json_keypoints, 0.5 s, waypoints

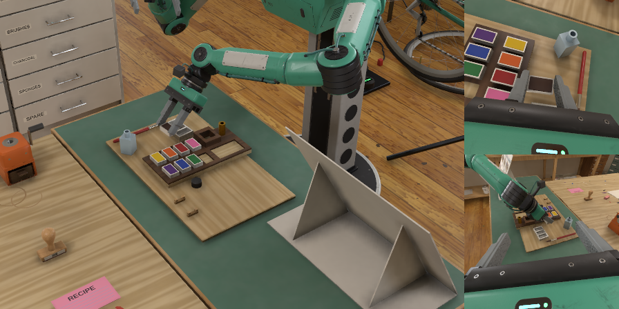R 528 -126 1075, 42 86 -31, 91 -37 19, 110. L 687 118 876, 69 0 -72, 1 -100 1, 41. Camera 1593 1439 1975, -52 -61 -60, -76 65 0
{"right": {"points": [477.6, -229.0, 1112.0, 468.5, -102.2, 1062.3, 586.5, -150.4, 1087.6]}, "left": {"points": [604.0, 118.4, 962.4, 687.2, 87.4, 876.2, 686.6, 148.5, 875.3]}}

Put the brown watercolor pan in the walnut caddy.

{"right": {"points": [477.5, -228.1, 1112.3, 468.5, -101.3, 1062.5, 586.5, -149.6, 1087.9]}, "left": {"points": [593.5, 230.5, 969.6, 668.2, 194.7, 879.0, 671.1, 246.4, 875.9]}}
